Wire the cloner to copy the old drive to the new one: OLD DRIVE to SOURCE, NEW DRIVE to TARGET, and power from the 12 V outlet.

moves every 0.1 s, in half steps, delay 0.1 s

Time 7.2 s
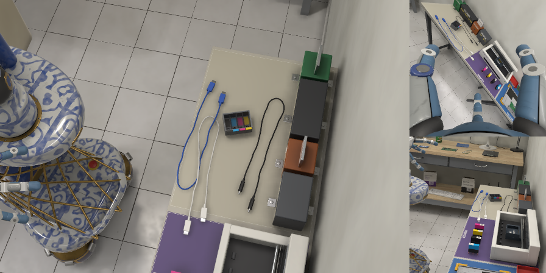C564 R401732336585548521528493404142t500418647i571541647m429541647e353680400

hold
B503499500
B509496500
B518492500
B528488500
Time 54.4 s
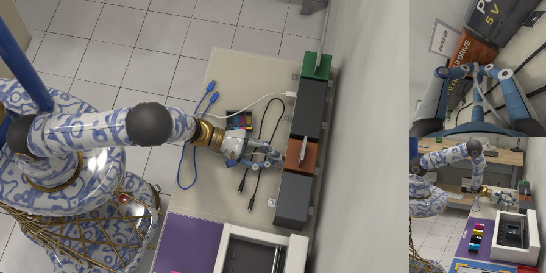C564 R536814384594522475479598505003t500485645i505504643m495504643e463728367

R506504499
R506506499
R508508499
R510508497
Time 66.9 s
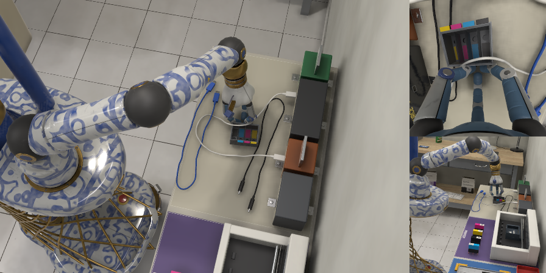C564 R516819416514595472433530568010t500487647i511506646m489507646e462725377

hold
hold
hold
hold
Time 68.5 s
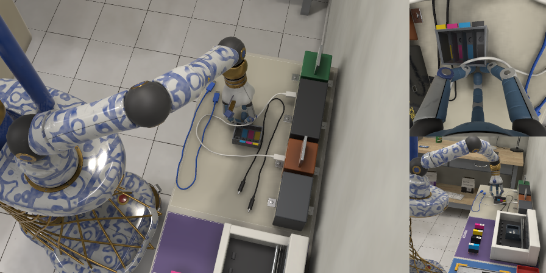C564 R516819416514595472433530568010t500487646i511506646m489507646e462725377

R504458499512498501500
R506454487520496502500
R505458474526494505500
R505466462530494506500t500501500
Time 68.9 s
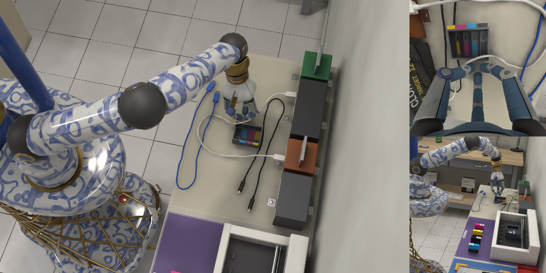C564 R517811416514597479432525569010t500486646i511506646m489507646e459721372

R506478452532494506500
R506494450532494504500e483510407
R506510452528494503500
R503524462522496503500
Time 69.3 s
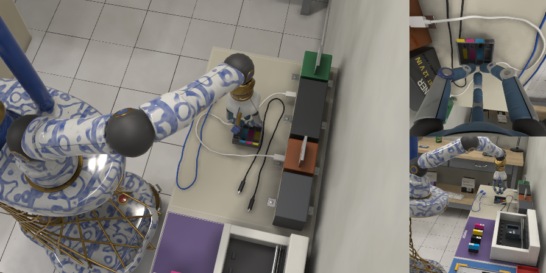C564 R518806408511599501428508569010t500487646i511506646m489507646e455719355

R503528476514496502500
R501524488
R501516494
R498512500
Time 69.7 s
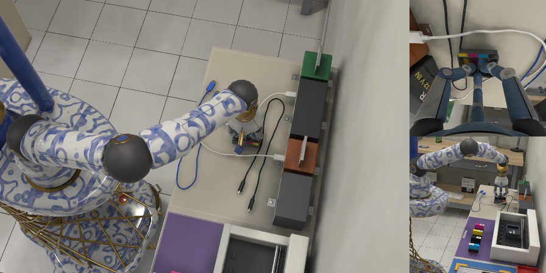C564 R518811402510599512426499567010t500487646i511506646m489507646e454723345

R498510502
R496506501
R492502501
R484502502500498500500
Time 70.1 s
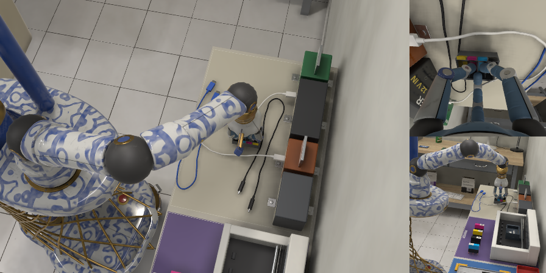C564 R518813402510599512426499567009t500487646i511506646m489506646e455724345

R475502503500496502500
R469502506500494502500i501502501
R467502508500494500500
R467502506500494500500
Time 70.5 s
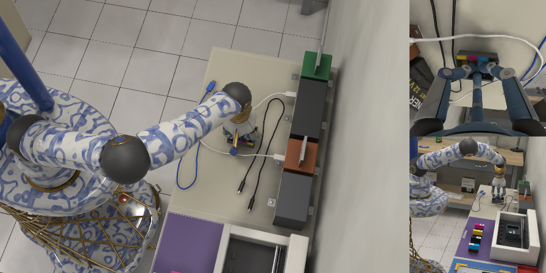C564 R514813403509599512424499566009t500487646i511506646m489505646e453722344

R469500506500494500500m499503501
R477500505
R483500504i502501501
R492494501500498502500m499502501
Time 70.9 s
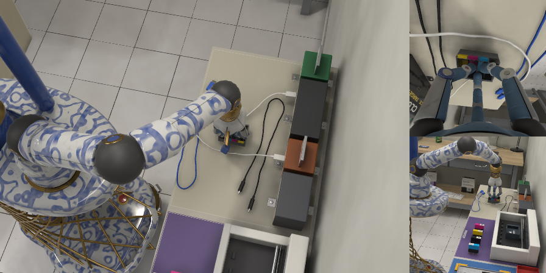C564 R508813404510599513422500563009t500487646i510507646m489506646e451719344

R496486501i503501501
R500476500i501500500m500500501
R500470500m500499500
R500478500
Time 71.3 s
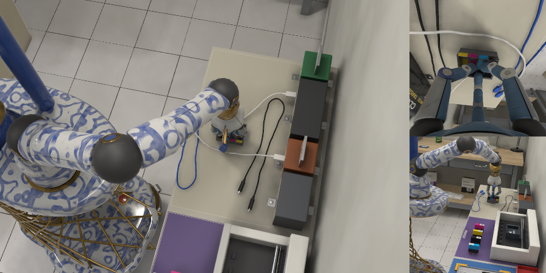C564 R507811405509599513422499562012t500487646i512507647m488508647e450718343

Ri499499500
hold
hold
R498498502499496496500t500494500i504503500m495502500
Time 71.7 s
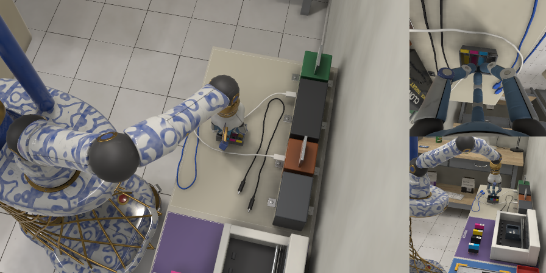C564 R507808405509599513422499562010t500487646i512507647m488507647e449716343

R498498504497490494500t500491500i508505500m493504500e496496500
R495496505491482489500
R493496509490474483500
R490494513488468480500i502501500m498501500
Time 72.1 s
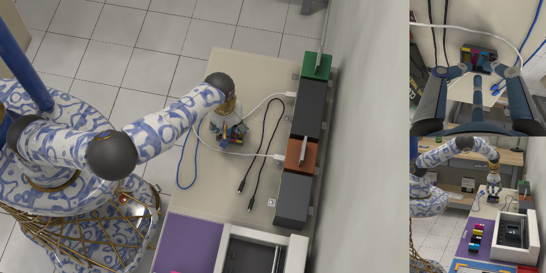C564 R506808405514599509416506555025t500479646i518511647m483510647e448715344

R489492511488468480500
R491494511488466480500
R490494513490466481500e487484504
R490494513490464483500
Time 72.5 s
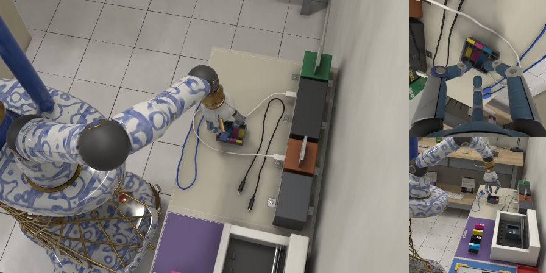C564 R504807408526596506408523532028t500478646i519511647m481511647e445710347

R488496513492464485500
R488496513492464485500
R488496513494464483500
R488496515496464485500
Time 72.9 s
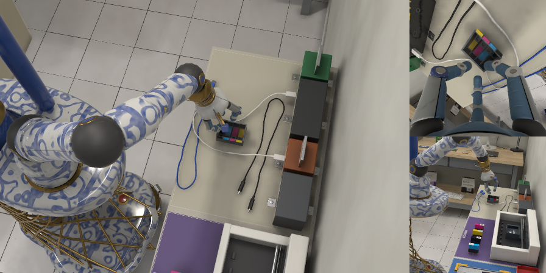C564 R503806411535593508407535506028t500478646i519511647m481511647e443707347

R488496515496462485500
R488498515496462485500
R488500515497462488500e492500483
R488500515499462488500e493506477
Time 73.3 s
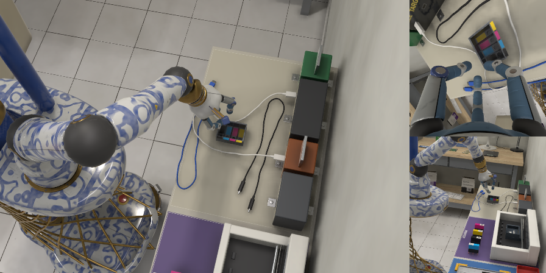C564 R500805414542589515413545480028t500478646i519511647m481511647e440705347

R488500515501462488500
R486500516503462488500
R488502517505462489500
R488504515505462489500
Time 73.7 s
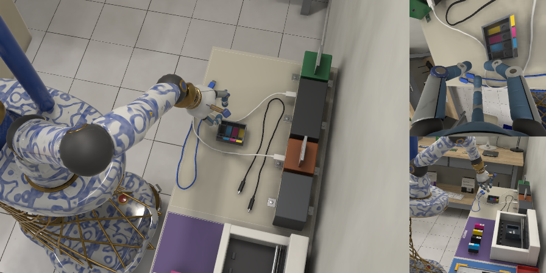C564 R498805418544586527426552458028t500478646i519511647m481511647e438706343

R488506517507460489500
R486506516509462491500e502524466
R486508516511462491500
R488508517511462489500
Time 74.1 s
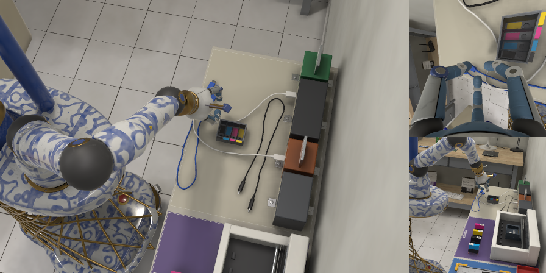C564 R495806421541581543444559442028t500478646i519511647m481511647e438709337

R488508517513464490500e503522478
R490508513511470491500e505530472
R493506509511476493500e508538469
R495506507506484497500e507532475
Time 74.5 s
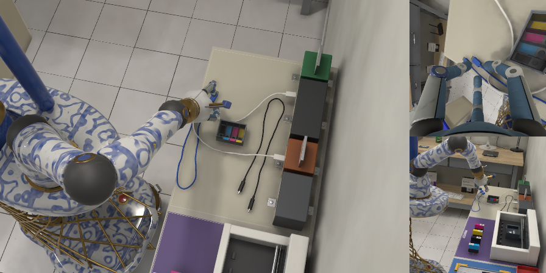C564 R493808425534574558463567436028t500478646i519511647m481511647e439714332

R498502504504492499500
hold
R498500500
hold
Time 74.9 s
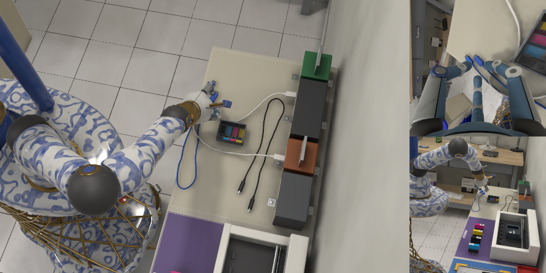C564 R492808426531572562468570436028t500478646i519511647m481511647e440719328

hold
hold
R503504508t500502500i497498499m503498499
R504510517t500507498i491495496m510495496
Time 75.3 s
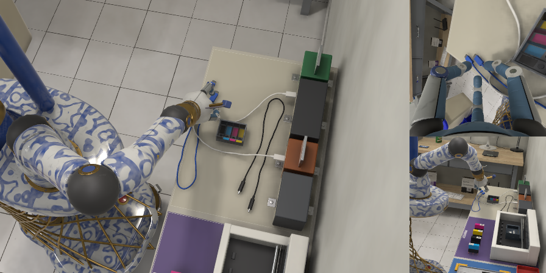C564 R492808426531572562468570436028t500478646i519511647m481511647e440719328

R507520527t500502499i496498498m504498498
R508526535500502500500t500499501i501501501m498501501
R509532539500504500500t500497501
R510532535t500498501
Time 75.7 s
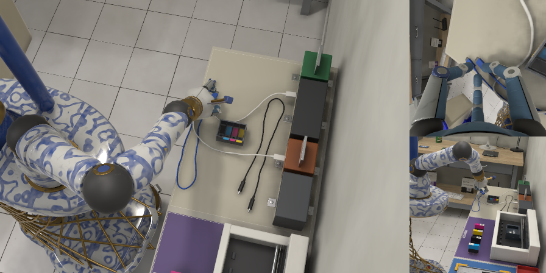C564 R494813432532572562467570436020t500481646i515509645m485509646e445724330

R509530527
R506526519500502500500i501500500
R503520510
R501512506t500503500i498498500m503498500
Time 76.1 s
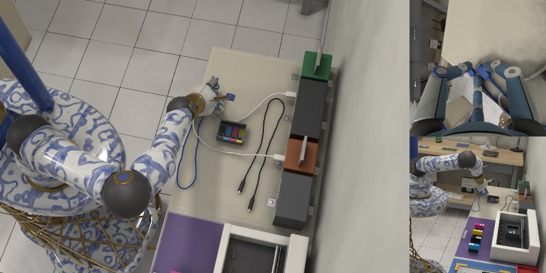C564 R495819437532572561466569437024t500480647i517510646m483510647e452735331

R502508502t500505500i496499500m504498500
R502508502t500505500m504499501
R500508502t500505500i496500501m504500501
R498508502t500501500i500502501m502502500
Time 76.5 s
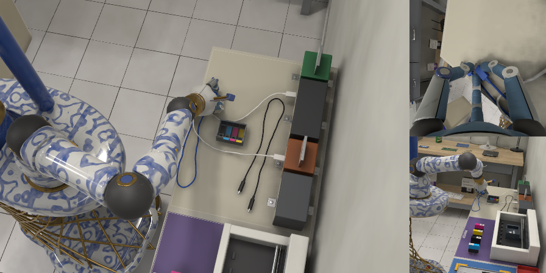C564 R496820437533572561466570437015t500484647i515506646m485505646e453738331

Rt500504498i494500498m507500497
Rt500510495i486497494m514497493
R500506502t500515493i480494490m520493490
R500506502t500512494i480494489m520493489
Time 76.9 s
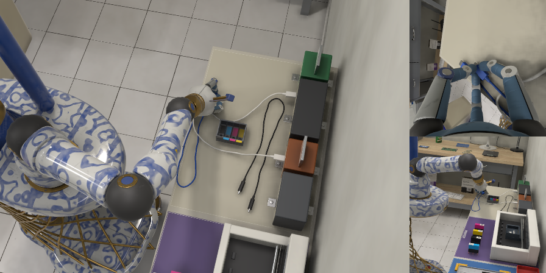C564 R495820438533572561466570437008t500492644i514503645m487502645e453739331

Ri481495490
Ri480495490
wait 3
R500500500
R500498500
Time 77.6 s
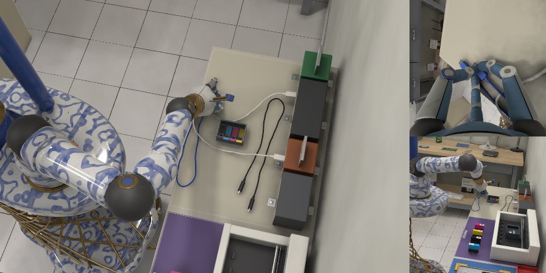C564 R495821438533572561466570437006t500494643i514502645m487501645e454739331

R502492502
R502478502500502498500
R503462504500506498500
R507446509500516500500
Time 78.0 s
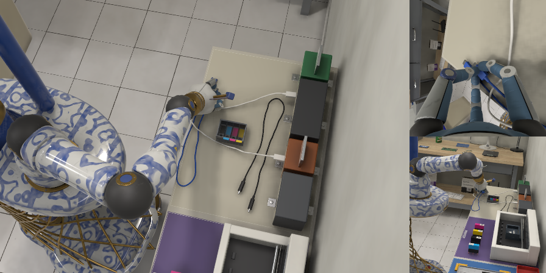C564 R496818438534572561466570437005t500495642i514502645m487501645e453737331

R510438515500526500500
R518436520498534500500
R523438523500538500500
R531442524500540500500
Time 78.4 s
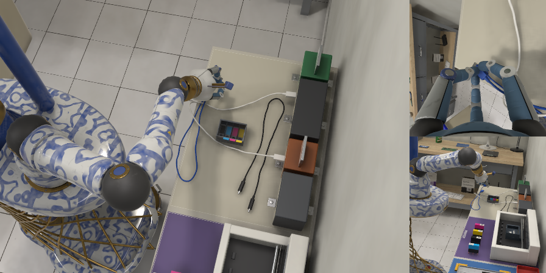C564 R499805441545572553454569445005t500495642i514502645m487502645e452732334

R538446523500540500500e516478548
R546452518498540498500e518480555
R553458511498542498500e516480554
R559468499500540498500e512484548
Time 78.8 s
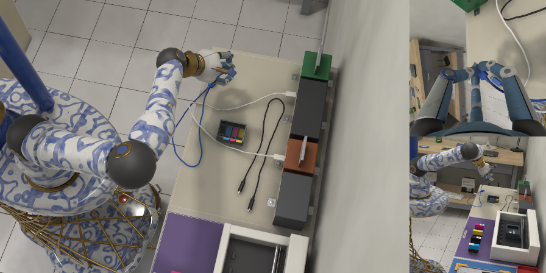C564 R507794445558572538440569460005t500495642i514502645m487502645e455727344

R562474487500540500500e509488541
R560486473498540500500e508494533
R557494465498540498500e509500529
R553500460500540498500e509502525
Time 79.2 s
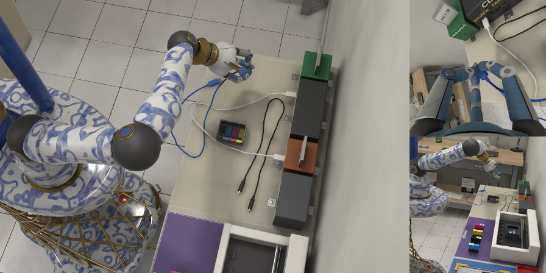C564 R520790441566572520431569479005t500495642i514502645m487502645e458724352

R552504454500542498500e509504523
R548508452498540500500e511506524
R544512451498540500500e511510522
R540514453498538498500e511512522
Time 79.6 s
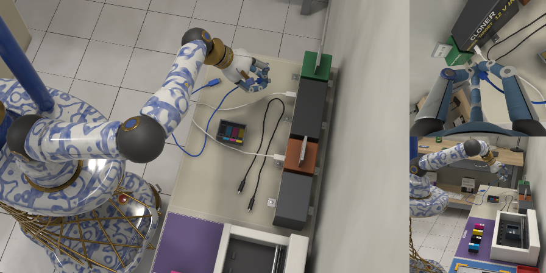C564 R530791431569572501428569500005t500496642i514502645m487502645e460725357

R538514456498534498500e512514520
R530512465500524500500e509514511
R525512475500512500500
R516508484
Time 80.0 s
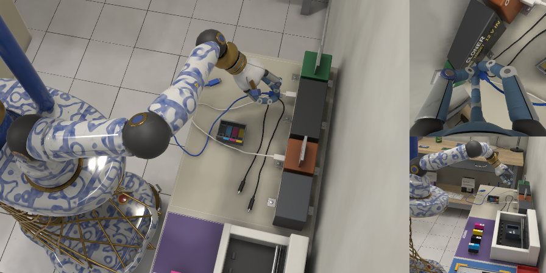C564 R538794422568572486429569515005t500496642i514502645m487502645e462728360

R509504493
R504502499500502500500
hold
hold
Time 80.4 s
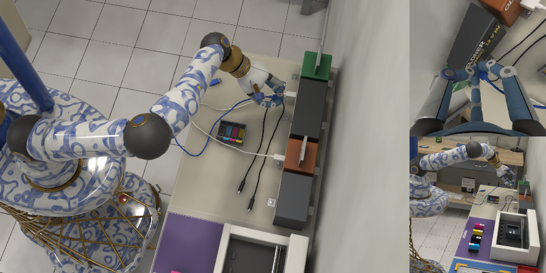C564 R540795420568572485430569516005t500496642i514502645m487502645e462729360

hold
hold
R506498499
R517498496
R531500492t500505497
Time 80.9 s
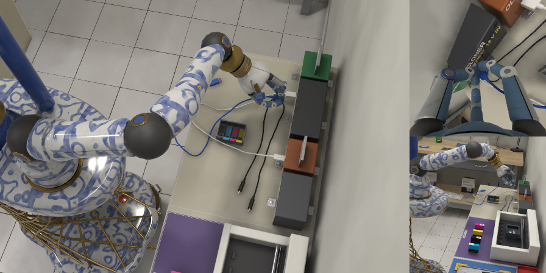C564 R541795420568572485430569516005t500496642i514502645m487502645e462729361

R540500489
R544504489e510520503
R539508491e510524501
R527512495
